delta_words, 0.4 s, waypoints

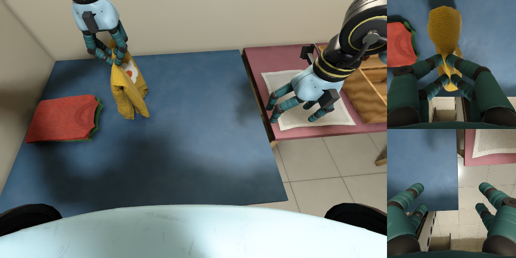R 244 358 239, 0 100 0, 100 0 4, 81, tips 19 -48 131, 19 48 131, -19 48 131, -19 -48 131. L -201 302 377, 0 100 0, 100 0 9, 0, tips 19 -2 129, 19 -18 129, -19 -11 131, -19 5 132. Base. Head 0 62. Camera 1309, 0 88 47, 100 0 0

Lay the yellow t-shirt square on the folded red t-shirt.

R right 0 open 1t500500500i500500500m500500500r500500500 L left 64 up 33 near 20 tipaway 0 close 1t500473479i500543470m500545461r500457459 B500500500
